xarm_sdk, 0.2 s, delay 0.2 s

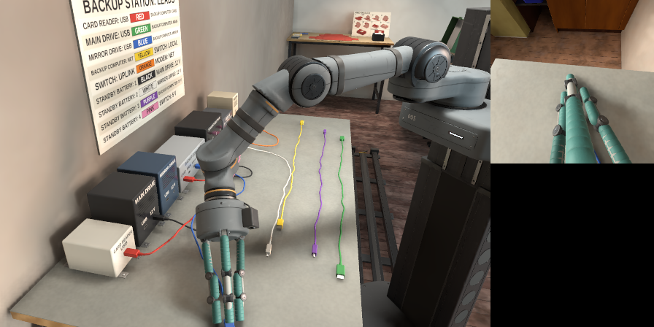R 746 193 25, 20 72 -67, 92 9 37, 31. Base. Camera 900 618 552, -35 -82 -45, -92 39 1
arm.set_servo_cartesian([745.6, 193.4, 25.1, 150.9, -40.2, 115.3])
arm.set_gripper_position(207)
base.move(0.0, 0.0, 0.0)

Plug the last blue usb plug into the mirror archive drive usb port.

arm.set_servo_cartesian([745.7, 193.4, 20.7, 151.2, -39.9, 115.1])
arm.set_gripper_position(140)
base.move(0.1, 0.0, 0.0)
